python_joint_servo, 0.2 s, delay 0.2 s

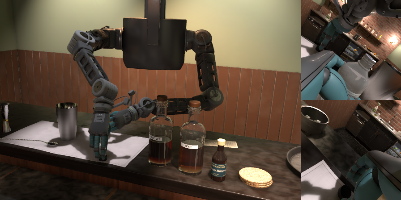R joints 92 13 -122 55 -101 40 -123, 745 -114 33, -1 0 -100, 100 0 -1, 44, tips 15 17 124, 24 76 125, 6 76 125, -10 40 66. L joints 35 14 -65 90 -7 -22 123, 539 -183 61, 9 -95 -30, -100 -9 -4, 35, tips 15 -19 123, 21 -67 125, 4 -70 125, -12 -75 121. Torso joints 540. Base. Camera 1756 129 513, -96 -8 -27, -9 100 3
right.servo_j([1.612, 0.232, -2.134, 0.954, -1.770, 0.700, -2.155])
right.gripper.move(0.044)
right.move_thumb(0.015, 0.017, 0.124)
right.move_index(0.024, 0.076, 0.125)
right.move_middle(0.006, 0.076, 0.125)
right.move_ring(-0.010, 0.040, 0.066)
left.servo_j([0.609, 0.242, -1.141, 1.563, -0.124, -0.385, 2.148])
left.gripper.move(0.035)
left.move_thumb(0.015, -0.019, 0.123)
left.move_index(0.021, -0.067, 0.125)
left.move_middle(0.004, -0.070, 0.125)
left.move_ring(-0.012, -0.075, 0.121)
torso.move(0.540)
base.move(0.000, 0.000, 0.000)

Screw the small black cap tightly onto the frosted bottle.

right.servo_j([1.581, 0.227, -2.146, 0.942, -1.796, 0.672, -2.132])
left.servo_j([0.608, 0.243, -1.143, 1.563, -0.121, -0.388, 2.148])
left.gripper.move(0.020)
left.move_thumb(0.017, -0.054, 0.113)
left.move_index(0.020, -0.047, 0.119)
left.move_middle(0.005, -0.058, 0.120)
left.move_ring(-0.012, -0.066, 0.118)
